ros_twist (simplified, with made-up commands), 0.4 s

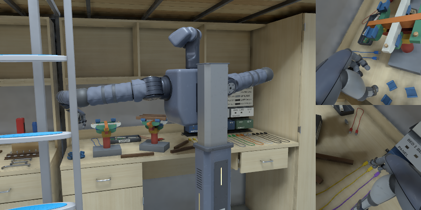R 383 -325 157, -18 21 -96, 96 26 -12, 96, tips 15 -12 123, 21 106 124, 4 106 125, -13 107 122, -28 104 102. L 556 482 173, 0 0 -100, -58 82 0, 26, tips 15 -19 124, 15 -75 125, 7 -44 74, -10 -41 66, -21 -39 59. Base. Camera -1040 752 478, 89 -45 -11, -45 -89 -2

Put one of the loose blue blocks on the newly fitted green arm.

right_twist: {linear: {x: 0.000, y: 0.000, z: 0.000}, angular: {x: 0.00, y: 0.00, z: 0.00}}
right_gripper: {position: 0.096}
right_thumb: {thumb_x: 0.000, thumb_y: 0.000, thumb_z: 0.000}
right_index: {index_x: 0.000, index_y: 0.000, index_z: 0.000}
right_middle: {middle_x: 0.000, middle_y: 0.000, middle_z: 0.000}
right_ring: {ring_x: 0.000, ring_y: 0.000, ring_z: 0.000}
right_little: {little_x: 0.000, little_y: 0.000, little_z: 0.000}
left_twist: {linear: {x: 0.001, y: -0.001, z: -0.143}, angular: {x: 0.00, y: 0.00, z: 0.00}}
left_gripper: {position: 0.025}
left_thumb: {thumb_x: 0.000, thumb_y: 0.000, thumb_z: 0.000}
left_index: {index_x: 0.000, index_y: 0.000, index_z: 0.000}
left_middle: {middle_x: 0.000, middle_y: 0.000, middle_z: 0.000}
left_ring: {ring_x: 0.000, ring_y: 0.000, ring_z: 0.000}
left_little: {little_x: 0.000, little_y: 0.000, little_z: 0.000}
cmd_vel: {linear: {x: 0.000, y: 0.000}, angular: {z: 0.000}}
